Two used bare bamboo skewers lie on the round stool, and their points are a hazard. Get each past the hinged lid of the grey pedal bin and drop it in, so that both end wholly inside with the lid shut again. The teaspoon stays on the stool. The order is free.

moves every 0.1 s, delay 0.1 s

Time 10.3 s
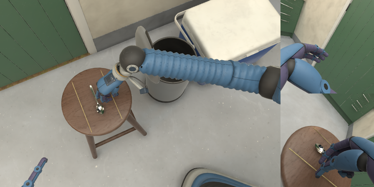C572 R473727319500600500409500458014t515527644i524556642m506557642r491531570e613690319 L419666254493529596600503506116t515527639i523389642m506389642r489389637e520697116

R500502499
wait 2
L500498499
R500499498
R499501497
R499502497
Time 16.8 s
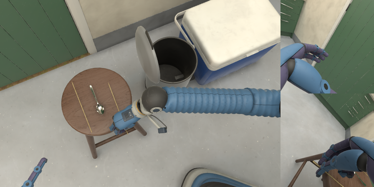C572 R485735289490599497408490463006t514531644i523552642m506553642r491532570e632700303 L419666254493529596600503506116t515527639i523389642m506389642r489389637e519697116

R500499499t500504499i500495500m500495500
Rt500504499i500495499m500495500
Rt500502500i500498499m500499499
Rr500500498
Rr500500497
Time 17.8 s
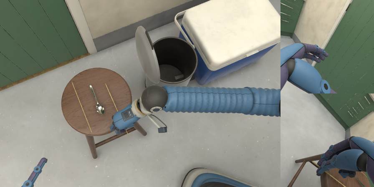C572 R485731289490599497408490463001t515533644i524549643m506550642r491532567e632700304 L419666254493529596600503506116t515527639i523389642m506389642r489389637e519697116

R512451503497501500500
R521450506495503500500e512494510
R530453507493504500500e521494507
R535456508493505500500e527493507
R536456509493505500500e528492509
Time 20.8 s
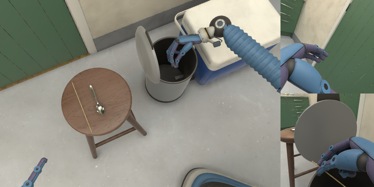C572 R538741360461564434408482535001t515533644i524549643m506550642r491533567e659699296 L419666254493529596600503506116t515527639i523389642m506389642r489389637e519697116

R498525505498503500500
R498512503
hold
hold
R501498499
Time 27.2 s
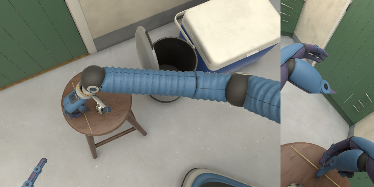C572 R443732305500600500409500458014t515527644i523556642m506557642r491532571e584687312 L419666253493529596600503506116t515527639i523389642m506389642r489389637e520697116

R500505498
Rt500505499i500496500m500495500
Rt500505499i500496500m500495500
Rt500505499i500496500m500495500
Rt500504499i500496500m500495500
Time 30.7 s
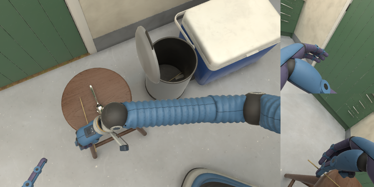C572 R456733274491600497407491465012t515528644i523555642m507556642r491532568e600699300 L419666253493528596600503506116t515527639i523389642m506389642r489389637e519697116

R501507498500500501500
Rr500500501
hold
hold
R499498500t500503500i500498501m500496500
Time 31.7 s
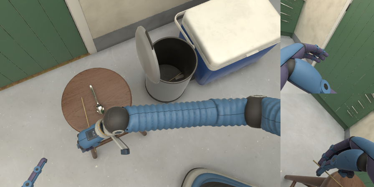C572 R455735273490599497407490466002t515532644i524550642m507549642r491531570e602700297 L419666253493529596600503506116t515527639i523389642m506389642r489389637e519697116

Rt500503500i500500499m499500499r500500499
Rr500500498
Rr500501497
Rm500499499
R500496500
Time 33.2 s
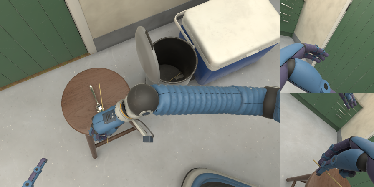C572 R475701279485598486404483477002t515533644i524550642m506549642r491532567e614699305 L419666253493529596600503506116t515527639i523389642m506389642r489389637e520697116

R540462513493505501500
R540462513493506502500e531497506
R540462514493506502500e531497504
R540463515492506501500e532495504
R541466519492506502500e536494503
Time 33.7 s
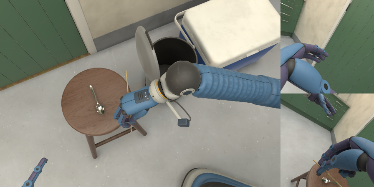C572 R495681286480595476403477489002t515533644i524550642m506549642r491532567e633697309 L419666254493529596600503506116t515527639i523389642m506389642r489389637e519697116

R543473524491507502500e541494500
R543483530490507502500e546495495
R540491535490508502500e548495488
R535505541490508502500e546496482
R530516543490508503500e541499478
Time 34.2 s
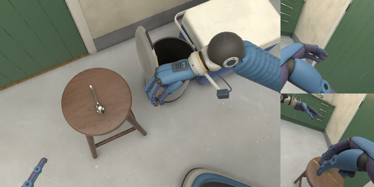C572 R517671300472589463404472507002t515533644i524550642m506549642r491532567e655694307 L419666254493529596600503506116t515527639i523389642m506389642r489389637e519697116

R524526543491507502500e532501477
R519531542492507502500e523502479
R514534541493506502500e515502482 L500497499
R513538540494506502500e510504484
R511537539494506502500e505504487
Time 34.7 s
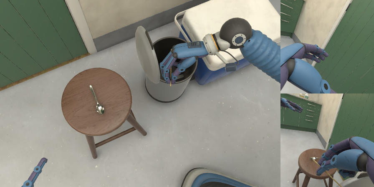C572 R527687323463580453407470523002t515533644i524550642m506549642r491532567e671694296 L419666254493529596600503506116t515527639i523389642m506389642r489389637e519697116

R511538539494506501500e501504489
R511537539494506501500
R511537538494506502500
R511538538494506502500
R510539536494506502500
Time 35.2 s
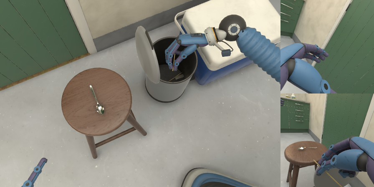C572 R532707344455573448411471536002t515533644i524550642m506549642r491532567e672696291 L419666254493529596600503506116t515527639i523389642m506389642r489389637e519697116

R508542533494506502500
R506545529494505501500
R502548523494505501500
R499550517495505501500
R497548511495505501500
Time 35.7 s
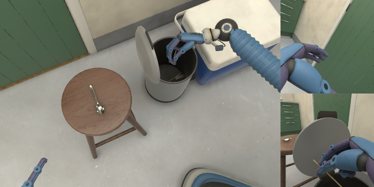C572 R535731359448564444416473548002t515533644i524550642m506549642r491532567e664699289 L419666254493529596600503506116t515527639i523389642m506389642r489389637e519697116

R497542507496504501500
R497534505497504501500
R498525504
R499512502499501500500
R500503499
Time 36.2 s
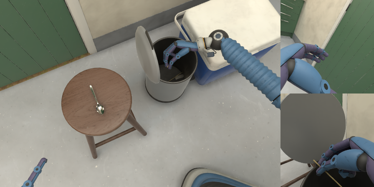C572 R533750363443560443420475554002t515533644i524550642m506549642r491532567e654703286 L419666254493529596600503506116t515527639i523389642m506389642r489389637e519697116

hold
R500498499501501500500
hold
hold
Rt500501500m500499500r500500499
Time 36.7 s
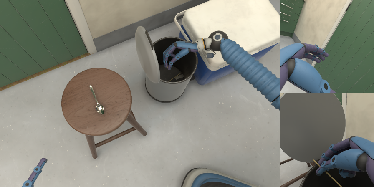C572 R533751363443560444420475555002t515533644i524550642m506549642r491532567e654704286 L419666253493529596600503506116t515527639i523389642m506389642r489389637e519697116

Rm500499500
Rt500499500i500501500m500501500r500500501
Rr500500501
Rt500499500i500502500m500501500
Rt500498500m500502500
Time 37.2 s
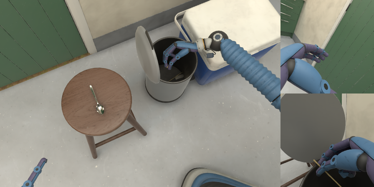C572 R533751363443560444420475555004t515532644i524551642m506550642r491532567e654704286 L419666253493529596600503506116t515527639i523389642m506389642r489389637e519697116

Rt500496500i500503500m500503500
Rt500494501i500506500m500507500r500500501
Ri500505500r500499502
Rr500499502
Rr500499502
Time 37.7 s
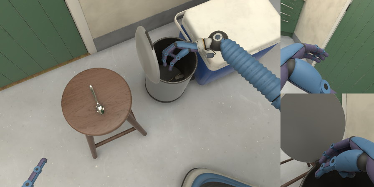C572 R533751363443560444420475555016t515526645i524558642m506557642r491532569e654704286 L419666253493529596600503506116t515527639i523389642m506389642r489389637e519697116

Rr500500501
hold
hold
R501489500505499500500t500495499i500504500m500504500
R501479499511498501500t500492499i500507500m500507500
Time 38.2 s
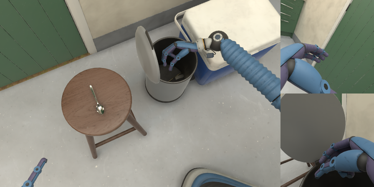C572 R533751363443560444420475555017t515526645i524558642m506558642r491531570e654704286 L419666254493529596600503506116t515527639i523389642m506389642r489389637e519697116

R501471499515498502500t500493500
R501468499516498502500
R501466499517497502500
R501467498518497502500
R500467498518498502500e507500494
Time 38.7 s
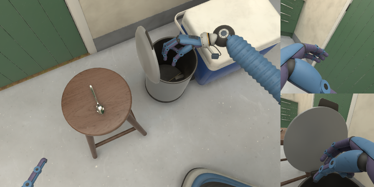C572 R533736363443572461419459541032t515518645i524565642m506565642r491531570e660702284 L419666253493529596600503506116t515527639i523389642m506389642r489389637e519697116

R499467498518498502500
R498466497518497503500
R498466496518497503500
R497467496518498502500
R496468496518498502500
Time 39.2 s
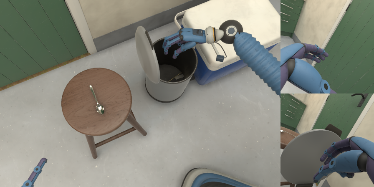C572 R532720363441579484419445522032t515518645i524565642m506565642r491531570e665702282 L419666254493529596600503506116t515527639i523389642m506389642r489389637e519697116

R494467496517497502500
R493467496517497502500
R493467495518497502500
R493468494518497503500e499501499
R492468494518498503500
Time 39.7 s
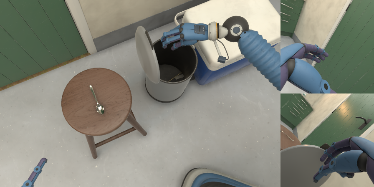C572 R529704363439579507421439499032t515518645i524565642m506565642r491531570e668700283 L419666254493529596600503506116t515527639i523389642m506389642r489389637e519697116

R491468494518498502500
R488469494518497502500
R484472493518497502500
R474482491516498502500
R467495491514498502500e477507501
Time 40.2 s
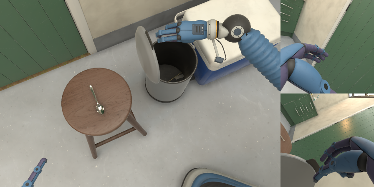C572 R522689361436571529424441475032t515518645i524565642m506565642r491531570e667700285 L419666254493529596600503506116t515527639i523389642m506389642r489389637e519697116

R474512498508499501500
R485523507503500501500
R493524509
R497517508
R505509505500502502500 L501498499
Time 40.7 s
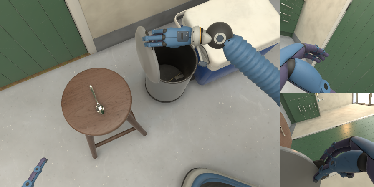C572 R511697363434566535425442468032t515518645i524565642m506565642r491531570e659702285 L419666254493529596600503506116t515527639i523389642m506389642r489389637e519697116

R513504505500506504500
R522502507499509506500e506507471
R528503509499511507500 L500498499
R531506509499511507500
R530506509499510507500
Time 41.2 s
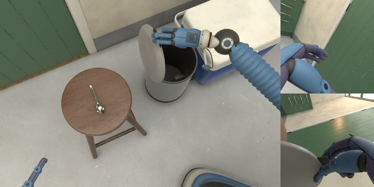C572 R521700367434561543427435479032t515518645i524565642m506565642r491531570e662704275 L419666253493529596600503506116t515527639i523389642m506389642r489389637e519697116

R526506508499509506500
R520504506499507504500e509500485
R511502504500505502500e509498496
R504499501500502501500e504498500
hold
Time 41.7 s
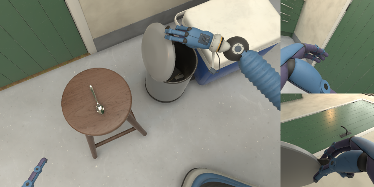C572 R531703371435557550430429489032t515518645i524565642m506565642r491531570e668705265 L419666254493529596600503506116t515527639i523389642m506389642r489389637e519697116

hold
hold
hold
hold
hold
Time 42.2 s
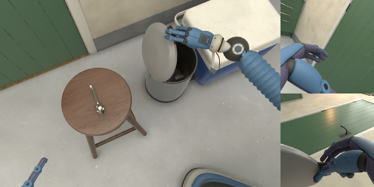C572 R531703371435557550430429489032t515518645i524565642m506565642r491531570e668705265 L419666254493529596600503506116t515527639i523389642m506389642r489389637e519697116

hold
R504500501499503501500t500496500i500504500m500504500e503500499
R509501504497507502500t500492499i500508500m500508500e507498497
R515503507495510502500t500490499i500510500m500510500e510497495
R518504510493513503500t500489499i500510500m500511500e507498491
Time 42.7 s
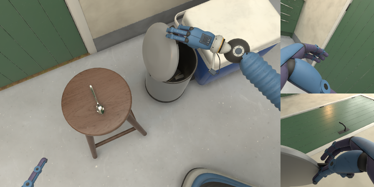C572 R534704373437557553431428496044t515512644i524571642m506571642r491531570e670704264 L419666254493529596600503506116t515527639i523389642m506389642r489389637e519697116

R522508512492515503500t500489499i500510500m500510500e500503482
R524511513493516503500i500507500m500507500e488508471
R526515513494517503500e473513460
R527519514494517504500e461515453
R528526513495517504500e459513455
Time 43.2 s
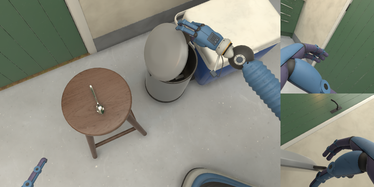C572 R547711380449562560438425524068t515500643i524582642m506583642r491531570e667706253 L419666254493529596600503506116t515527639i523389642m506389642r489389637e519697116

R529531512496518504500e466508462
R529535510497518505500e482503473
R528539509498518506500e494500483
R526542507501517507500
R522543505503516508500t501500499
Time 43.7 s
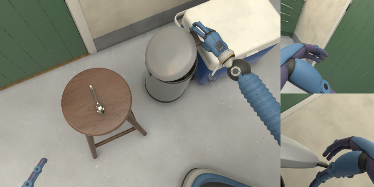C572 R562730387463561570457422546068t514500643i524583642m506583642r491531570e656709237 L419666254493529596600503506116t515527639i523389642m506389642r489389637e519697117

R518543503504514508500e516497512
R514539501505511508500e517496520
R510534500505507507500
R505527499504505506500
R504520499503503504500t500498499
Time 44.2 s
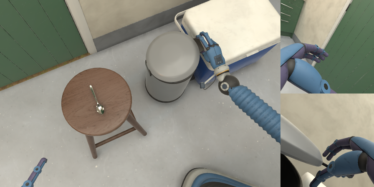C572 R570750388469550581478414546066t515501643i524583642m506583642r491531570e665707243 L419666254493529596600503506116t515527639i523389642m506389642r489389637e519697116

R501513498502502502500
R501507499501501501500
R500505499501501501500t500497499
R500503499
R500502499t499497499
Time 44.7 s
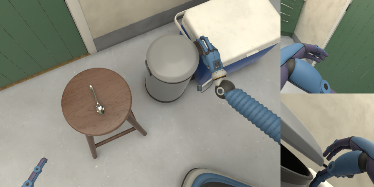C572 R571757388470547583483412544068t515500643i524583642m506583642r491531570e664707247 L419666254493529596600503506116t515527639i523389642m506389642r489389637e519697117

R500501500
R500502500
R500502499
R500502499501500501500
R500502499t500500499
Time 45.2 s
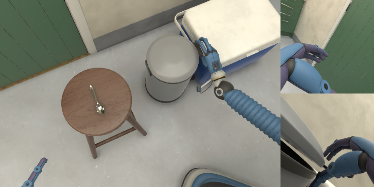C572 R571759388470546583483411543069t514498642i524583642m506583642r491531570e664707248 L419666254493529596600503506116t515527639i523389642m506389642r489389637e519697116

R501503499
R500504499t501500500
R500504499
R500502499
hold
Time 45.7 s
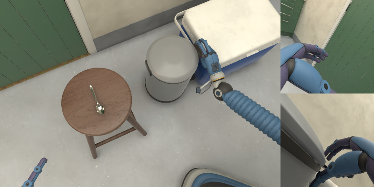C572 R571762388470546584484411543069t515499643i524583642m506583642r491531570e664707250 L419666254493529596600503506116t515527639i523389642m506389642r489389637e519697116

R500498500
Rt500501500
hold
hold
R501498500501500501500
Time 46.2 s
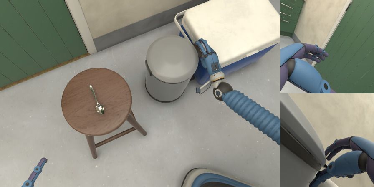C572 R571762388470546584484411543068t515500643i524583642m506583642r491531570e663707250 L419666254493529596600503506116t515527639i523389642m506389642r489389637e519697116

Rt499500500
hold
hold
R506496488t500497499i500503500m500503500
R511492476t500493499i500507500m500507500
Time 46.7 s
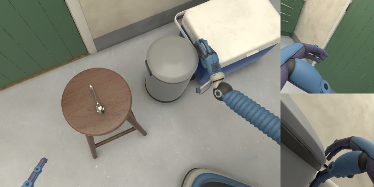C572 R571762388469545584485411542068t515500643i524583642m506583642r491531570e664707250 L419666254493529596600503506116t515527639i523389642m506389642r489389637e519697116

R513481470t500490499i500510500m500510500
R511469470500500500500t500491501i500509500m500509500e518493465
R509461472t501497501e516492464
R508457475t500495499e513492466
R507457479e518490476
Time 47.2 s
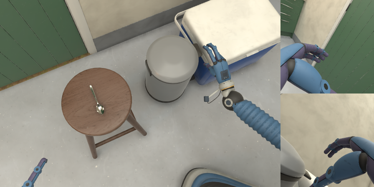C572 R577748373470546584484411543090t515490643i524594642m506595642r491531570e672704234 L419666253493529596600503506116t515527639i523389642m506389642r489389637e519697116

R507460480e524488487
R505466483e525488494
R504473486e521489498
R503484492e513494501
Rt500501499e505498502
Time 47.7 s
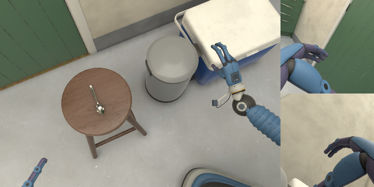C572 R579731364470546584484411543093t515487642i524595642m506595642r491531570e682698225 L419666253493528596600503506116t515527639i523389642m506389642r489389637e519697117

hold
Rt500501500
hold
hold
R500499500
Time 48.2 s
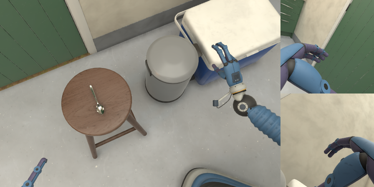C572 R580731364470545584484411542092t515488642i524595642m506595642r491531570e684698226 L419666254493529596600503506116t515527639i523389642m506389642r489389637e519697117

hold
hold
R501499500
hold
hold
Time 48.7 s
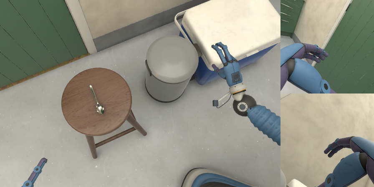C572 R580731364470545584484411542092t515488642i524595642m506595642r491531570e684698226 L419666253493529596600503506116t515527639i523389642m506389642r489389637e519697117

hold
hold
hold
hold
hold
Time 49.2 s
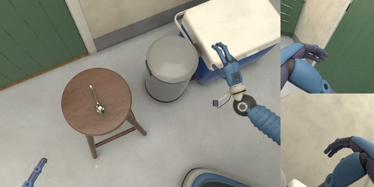C572 R580731364470545584484411542092t515488642i524595642m506595642r491531570e684698226 L419666253493529596600503506116t515527639i523389642m506389642r489389637e519697117

hold
hold
hold
hold
hold
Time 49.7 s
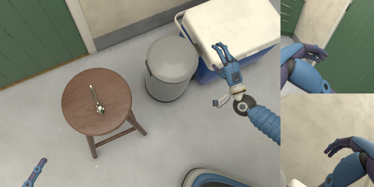C572 R580731364470545584484411542092t515488642i524595642m506595642r491531570e684698226 L419666253493529596600503506116t515527639i523389642m506389642r489389637e519697117

hold
hold
hold
hold
hold
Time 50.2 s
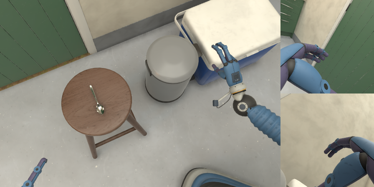C572 R580731364470545584484411542092t515488642i524595642m506595642r491531570e684698226 L419666253493529596600503506116t515527639i523389642m506389642r489389637e519697117

done
